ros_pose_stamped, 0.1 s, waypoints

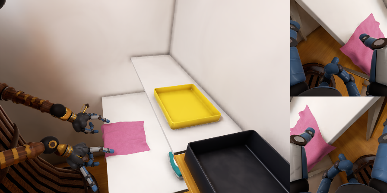R 350 -93 772, 66 -7 -74, -74 7 -67, 101, tips 0 -108 178, 153 0 150, 0 12 179, 26 0 114. L 377 144 778, 67 -7 -74, 74 -8 67, 90, tips 0 98 179, 139 0 161, 0 -12 179, 26 0 113. Camera 395 -660 1615, 30 75 -59, 94 -35 3
right_pose: {position: {x: 0.3498, y: -0.0933, z: 0.7725}, orientation: {x: -0.627, y: 0.693, z: -0.267, w: 0.238}}
right_gripper: {position: 0.1006}
right_thumb: {thumb_x: 0.0000, thumb_y: -0.1079, thumb_z: 0.1784}
right_index: {index_x: 0.1533, index_y: -0.0001, index_z: 0.1502}
right_middle: {middle_x: 0.0004, middle_y: 0.0123, middle_z: 0.1795}
right_ring: {ring_x: 0.0256, ring_y: -0.0001, ring_z: 0.1136}
left_pose: {position: {x: 0.3769, y: 0.1440, z: 0.7776}, orientation: {x: 0.693, y: 0.625, z: 0.240, w: 0.267}}
left_gripper: {position: 0.0902}
left_thumb: {thumb_x: 0.0000, thumb_y: 0.0981, thumb_z: 0.1787}
left_index: {index_x: 0.1394, index_y: 0.0000, index_z: 0.1608}
left_middle: {middle_x: 0.0001, middle_y: -0.0118, middle_z: 0.1788}
left_ring: {ring_x: 0.0259, ring_y: 0.0000, ring_z: 0.1134}

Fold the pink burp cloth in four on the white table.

right_pose: {position: {x: 0.3627, y: -0.0875, z: 0.7625}, orientation: {x: -0.627, y: 0.693, z: -0.266, w: 0.238}}
right_gripper: {position: 0.1001}
right_thumb: {thumb_x: 0.0000, thumb_y: -0.1078, thumb_z: 0.1784}
right_index: {index_x: 0.1533, index_y: -0.0001, index_z: 0.1494}
right_middle: {middle_x: 0.0003, middle_y: 0.0124, middle_z: 0.1793}
right_ring: {ring_x: 0.0264, ring_y: -0.0001, ring_z: 0.1142}
left_pose: {position: {x: 0.3877, y: 0.1443, z: 0.7796}, orientation: {x: 0.693, y: 0.626, z: 0.240, w: 0.266}}
left_gripper: {position: 0.0908}
left_thumb: {thumb_x: 0.0000, thumb_y: 0.0981, thumb_z: 0.1786}
left_index: {index_x: 0.1399, index_y: 0.0000, index_z: 0.1600}
left_middle: {middle_x: 0.0001, middle_y: -0.0124, middle_z: 0.1794}
left_ring: {ring_x: 0.0253, ring_y: 0.0000, ring_z: 0.1134}
